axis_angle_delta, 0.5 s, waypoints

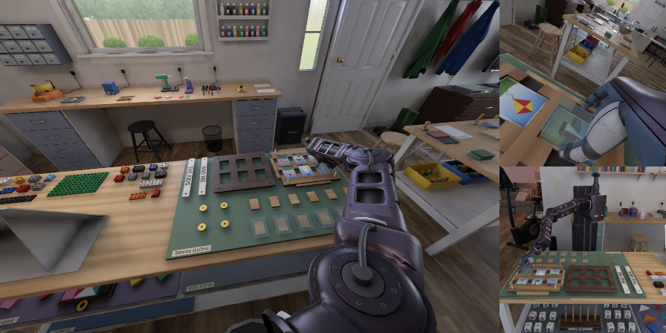R 363 -719 47, 21 -21 -95, -50 -86 8, 36, tips 13 5 105, 13 70 105, 5 36 58, -9 35 51, -18 34 46. Base. Camera 116 -58 567, 59 -48 -65, -63 -77 0

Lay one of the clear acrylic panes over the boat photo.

position: -0.2 0.1 -1.0; rotation: 0.20 0.89 -0.41 1.3; gripper: 2.1; thumb: 0.0 0.4 0.0; index: 0.0 -0.3 0.0; middle: 0.0 0.0 0.0; ring: 0.0 0.0 0.0; little: 0.0 -0.1 0.1
base: 0.0 0.0 0.0
